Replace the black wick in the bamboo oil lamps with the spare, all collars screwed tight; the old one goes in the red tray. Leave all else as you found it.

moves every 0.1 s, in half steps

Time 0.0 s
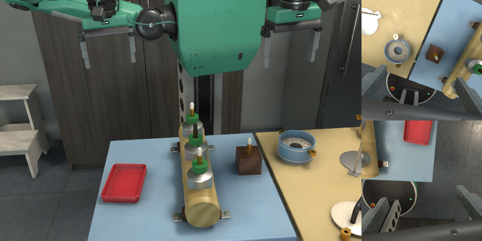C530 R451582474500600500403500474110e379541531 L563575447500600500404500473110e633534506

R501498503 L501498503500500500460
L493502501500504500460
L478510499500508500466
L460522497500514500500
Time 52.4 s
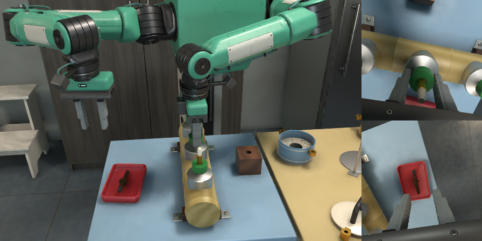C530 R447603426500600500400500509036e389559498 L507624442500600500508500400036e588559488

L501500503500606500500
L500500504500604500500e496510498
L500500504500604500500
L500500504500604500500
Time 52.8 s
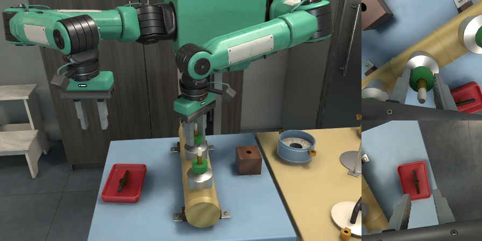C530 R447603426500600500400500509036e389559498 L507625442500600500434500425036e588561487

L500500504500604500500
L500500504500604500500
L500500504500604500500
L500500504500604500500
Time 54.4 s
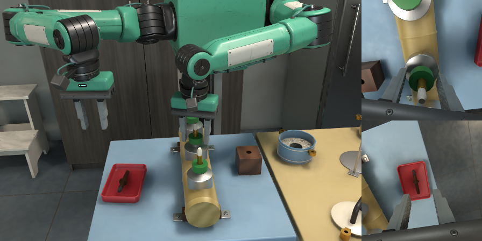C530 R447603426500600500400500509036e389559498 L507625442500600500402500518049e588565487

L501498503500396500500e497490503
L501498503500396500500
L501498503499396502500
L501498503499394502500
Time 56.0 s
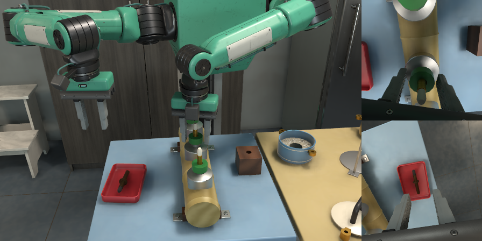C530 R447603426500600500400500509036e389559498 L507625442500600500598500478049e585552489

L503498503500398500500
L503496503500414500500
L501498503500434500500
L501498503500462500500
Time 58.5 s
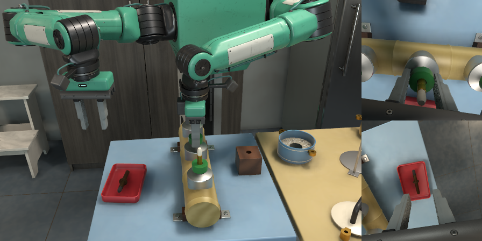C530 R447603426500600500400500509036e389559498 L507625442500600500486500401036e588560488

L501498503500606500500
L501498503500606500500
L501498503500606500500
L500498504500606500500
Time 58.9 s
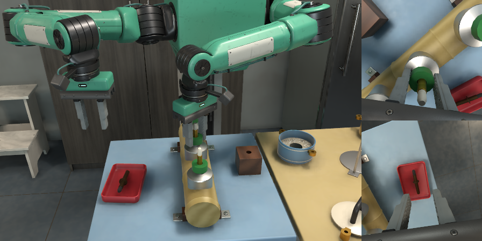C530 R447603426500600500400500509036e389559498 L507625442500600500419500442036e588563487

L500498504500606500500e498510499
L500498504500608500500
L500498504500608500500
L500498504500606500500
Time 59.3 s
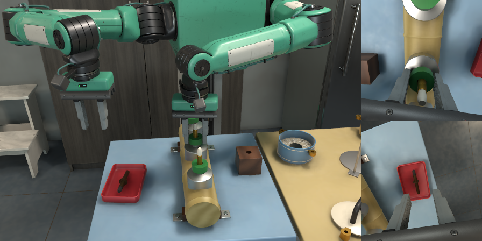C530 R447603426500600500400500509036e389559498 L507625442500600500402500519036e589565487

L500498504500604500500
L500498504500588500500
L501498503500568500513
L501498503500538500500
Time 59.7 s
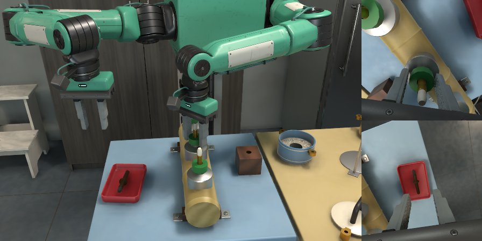C530 R447603426500600500400500509036e389559498 L507625442500600500427500569042e589566487

L503498503500512500500
hold
L501498503500496500500
L501498503500472500500
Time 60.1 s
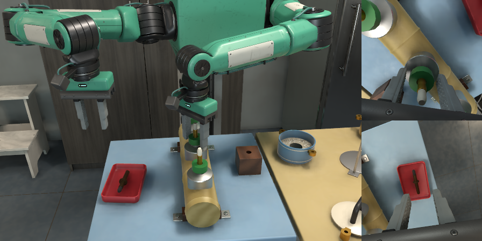C530 R447603426500600500400500509036e389559498 L507625442500600500429500570049e589566487

L501498503500444500500
L501498503500418500500
L501498503500400500500
L501498503500394500500e497490503
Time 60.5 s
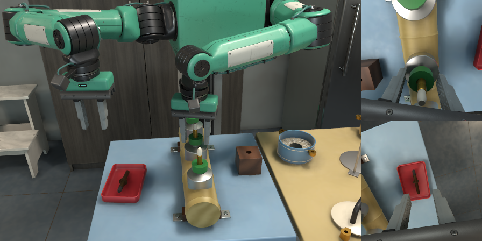C530 R447603426500600500400500509036e389559498 L507625442500600500402500522049e588565487

L503498503500392500500
L501496503500392500500
L501496503500392500500
L501498503500392500500
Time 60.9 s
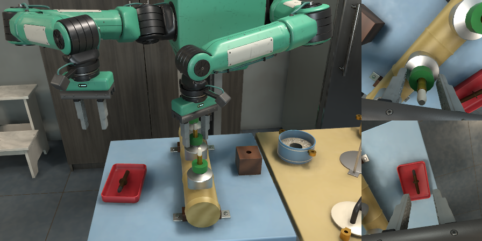C530 R447603426500600500400500509036e389559498 L507625442500600500424500435049e588563487

L501498503500392500500
L501498503500392500500e494484504
L501498503498392499500
L501496503498392499500
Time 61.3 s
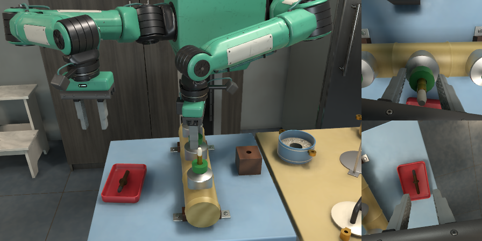C530 R447603426500600500400500509036e389559498 L507625442500600500485500401049e587559488

L501496503499392502500
L504498502499392502500
L504500502500392500500
L501498503500392500500
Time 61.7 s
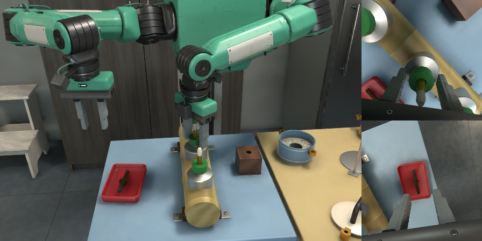C530 R447603426500600500400500509036e389559498 L507625442500600500570500429049e587557488

L501496503500392500500
L501496503500392500500
L501498503500392500500
L501498503500392500500e489482506
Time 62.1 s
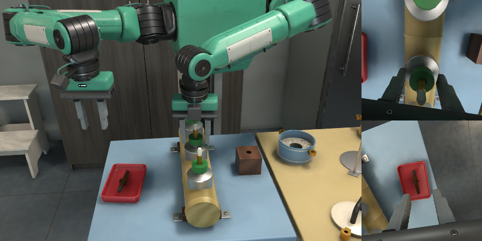C530 R447603426500600500400500509036e389559498 L507625442500600500600500503049e586553489

L501498503500392500500
L503498503500392500500
L503498503500394500500
L501498503500410500500
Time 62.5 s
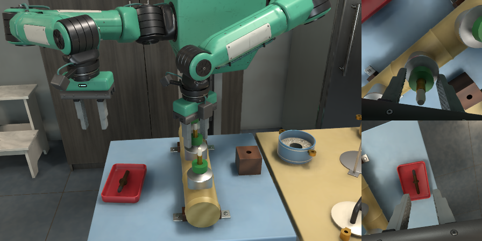C530 R447603426500600500400500509036e389559498 L507625442500600500567500574049e584548490

L501498503500432500500
L501496503500462500500
L501498503500486500500
hold
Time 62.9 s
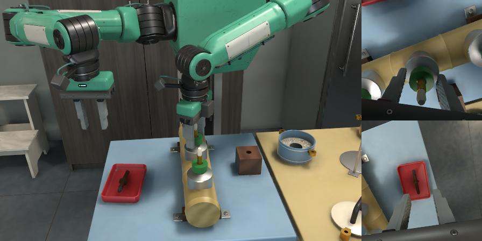C530 R447603426500600500400500509036e389559498 L507625442500600500547500588049e583547491

L503498503500500500477
hold
hold
hold
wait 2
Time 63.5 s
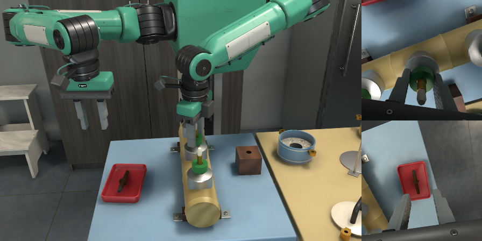C530 R447603426500600500400500509036e389559498 L507625442500600500547500588036e583547491

L501498503500528500500
L501498503500558500500
L501498503500582500500
L501498503500598500500
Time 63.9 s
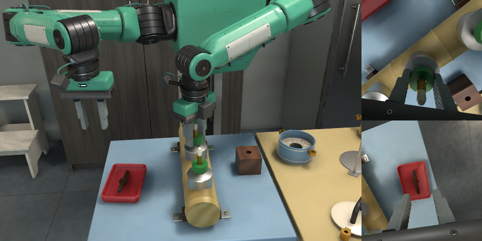C530 R447603426500600500400500509036e389559498 L507625442500600500577500564036e584549490

L501498503500604500500
L501498503500606500500
L501498503500608500500
L501498503500606500500
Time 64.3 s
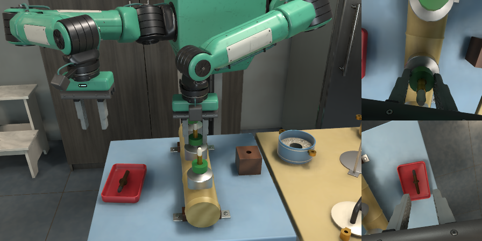C530 R447603426500600500400500509036e389559498 L507626442500600500599500489036e586554489

L501498503500606500500
L501498503500606500500
L501498503500606500500e501516498
L501498503500608500500
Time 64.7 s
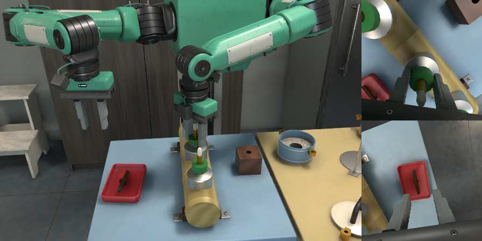C530 R447603426500600500400500509036e389559498 L507626442500600500568500427036e587557488

L501498503500608500500
L501498503499606502500
L498498504499606502500
L498498504500606500500
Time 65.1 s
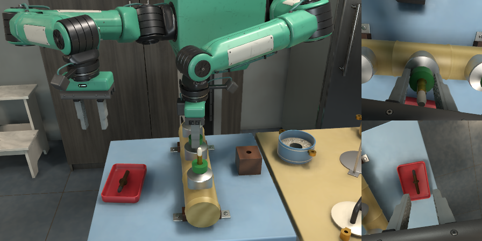C530 R447603426500600500400500509036e389559498 L507626442500600500484500401036e588561487

L500498504500606500500
L500498504500608500500
L501498503500610500500
L501498503500610500500
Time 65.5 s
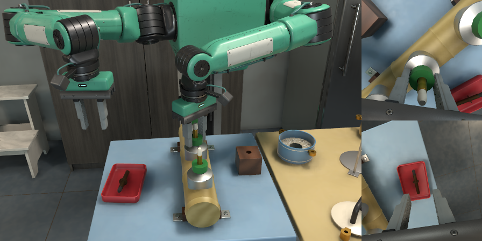C530 R447603426500600500400500509036e389559498 L507626443500600500418500443037e588563487

L502498501500608500500
L501498503500608500500
L501498503500610500500
L501498503500608500500
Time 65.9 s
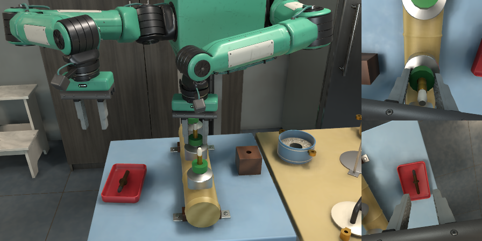C530 R447603426500600500400500509036e389559498 L507626442500600500402500521037e589566487

L501500503500590500500
L501500503500570500500
L501498503500542500500
hold
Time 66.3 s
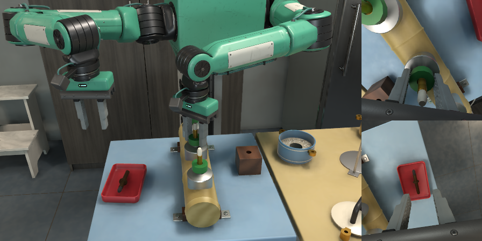C530 R447603426500600500400500509036e389559498 L507626442500600500424500564037e589567487

hold
hold
L501498503499512502500
L501498503499522502500
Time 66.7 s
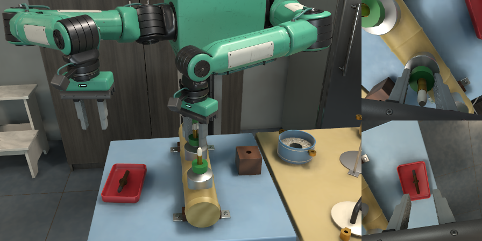C530 R447603426500600500400500509036e389559498 L507626442500600500426500567036e589567487

L501498503500526500500
L501498503500524500500
L501498503500516500500
hold
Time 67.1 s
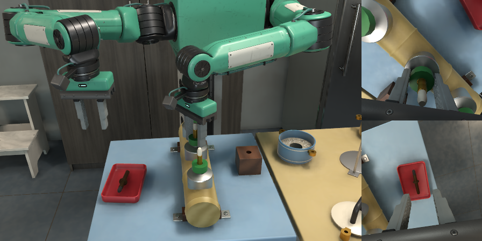C530 R447603426500600500400500509036e389559498 L507626442500600500438500578036e589567487

hold
L501498503500502500524
hold
hold
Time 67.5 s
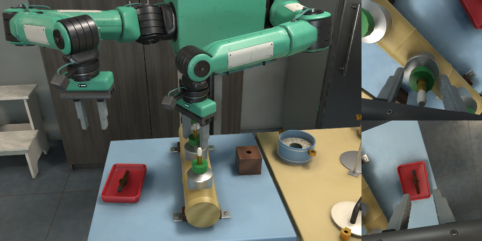C530 R447603426500600500400500509036e389559498 L507626442500600500439500579060e589567487

hold
L501496503
L501484503
L501466503
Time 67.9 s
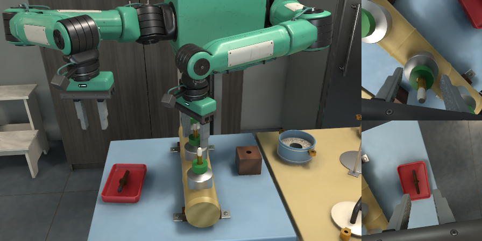C530 R447603426500600500400500509036e389559498 L507625442500600500439500579060e589567487

L503444503
L503428503
L507422503500494500500
L515428506500488500500
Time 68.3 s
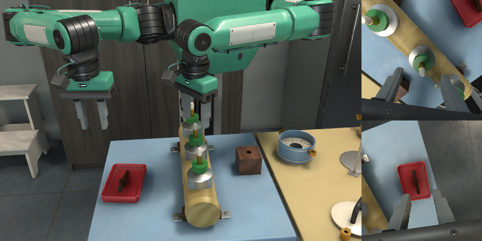C530 R447603426500600500400500509036e389559498 L508609443500600500437500577060e589559488

L535438515500480500500
L552450525500474500500e552462510
L560466528500474500500e560474509
L554478526500478500500e553486508
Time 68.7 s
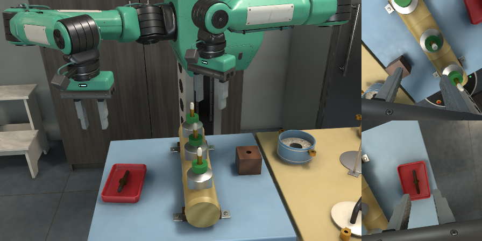C530 R447603426500600500400500509036e389559498 L518599447500600500424500565060e599552490

L539486520500484500500
L526492511500490500500
L512496507500494500500
L505498504
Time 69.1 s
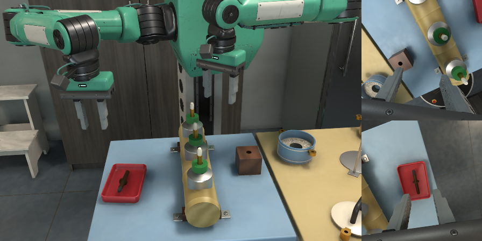C530 R447603426500600500400500509036e389559498 L523598449500600500419500559060e606550491

hold
hold
hold
hold
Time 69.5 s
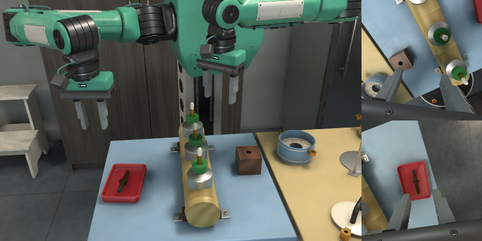C530 R447603426500600500400500509036e389559498 L523598449500600500419500559060e606550491

hold
hold
hold
hold
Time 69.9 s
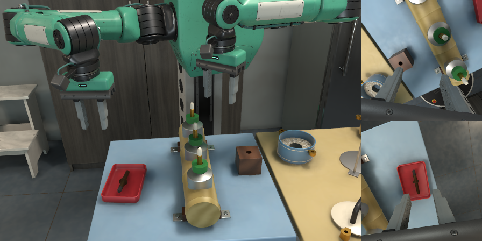C530 R447603426500600500400500509036e389559498 L523598449500600500419500559060e606550491

done
